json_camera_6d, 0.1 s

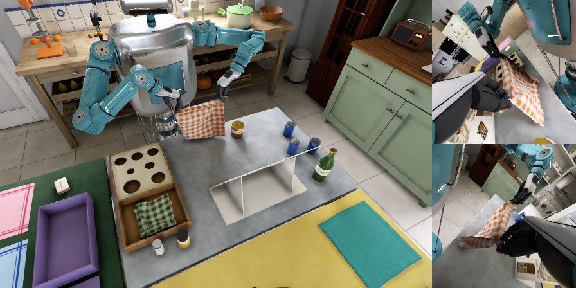R -194 -154 1054, -1 70 72, 97 -18 19, 0, tips 16 47 124, 21 59 125, 4 53 125. L 38 -229 1124, -1 70 71, 78 -44 44, 0, tips 17 -48 124, 21 -60 125, 4 -51 126. Base. Camera 928, 2 -69 -73
{"right": {"position": [-0.194, -0.154, 1.054], "rotation": [-0.261, -0.693, 0.672, 0.965, -0.179, 0.189], "gripper": 0.000, "thumb": [0.016, 0.047, 0.124], "index": [0.021, 0.059, 0.125], "middle": [0.004, 0.053, 0.125]}, "left": {"position": [0.038, -0.229, 1.124], "rotation": [-0.625, -0.562, 0.542, 0.781, -0.439, 0.445], "gripper": 0.000, "thumb": [0.017, -0.048, 0.124], "index": [0.021, -0.060, 0.125], "middle": [0.004, -0.051, 0.126]}, "base": [0.000, 0.000, 0.000]}

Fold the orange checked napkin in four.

{"right": {"position": [-0.197, -0.115, 1.057], "rotation": [-0.274, -0.671, 0.689, 0.962, -0.191, 0.196], "gripper": 0.000, "thumb": [0.016, 0.058, 0.120], "index": [0.021, 0.051, 0.122], "middle": [0.005, 0.050, 0.123]}, "left": {"position": [0.035, -0.190, 1.127], "rotation": [-0.642, -0.534, 0.551, 0.767, -0.447, 0.461], "gripper": 0.000, "thumb": [0.016, -0.059, 0.120], "index": [0.020, -0.053, 0.122], "middle": [0.004, -0.045, 0.123]}, "base": [0.000, 0.000, 0.000]}
